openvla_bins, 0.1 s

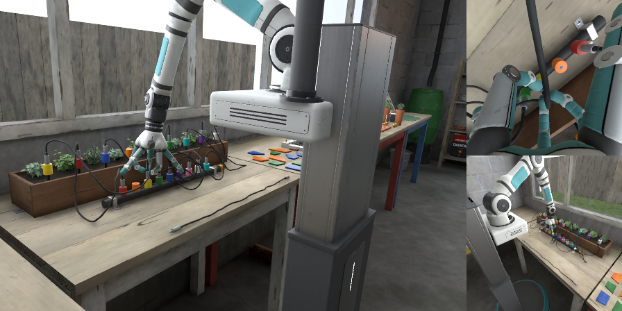R -294 62 1181, -18 97 14, -72 -23 65, 17, tips 0 -17 133, 117 -39 125, 10 13 132, -10 13 132, -115 -38 126. Base. Camera 455, 5 -97 -25

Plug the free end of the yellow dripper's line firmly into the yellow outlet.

128 126 128 135 125 119 28 128 128 128 127 129 129 128 128 128 128 128 128 128 128 128 128 128 128
